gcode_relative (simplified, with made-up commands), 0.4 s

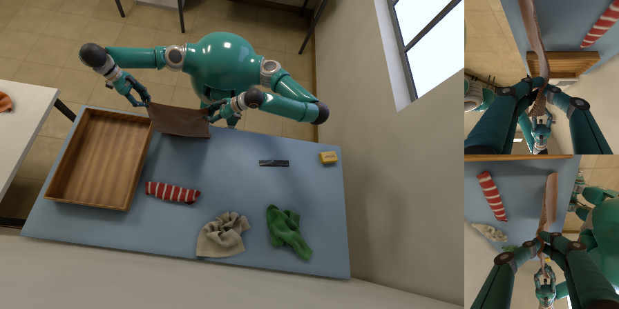R 383 -278 363, 4 47 -88, -100 -2 -5, 0, tips 0 -6 146, 12 3 146, -12 4 148. L 376 -29 330, 3 -75 -67, 100 -1 6, 0, tips 0 7 146, 12 -4 147, -12 -4 147. Base. Camera 864 63 1117, -38 5 -92, -12 99 10

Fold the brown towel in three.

T1 G91 G1 X53.2 Y0.5 Z-52.0 A-4.8 B-0.4 C-0.1 S0.0
T2 G91 G1 X55.2 Y-0.9 Z-51.5 A2.2 B-0.6 C0.2 S0.0
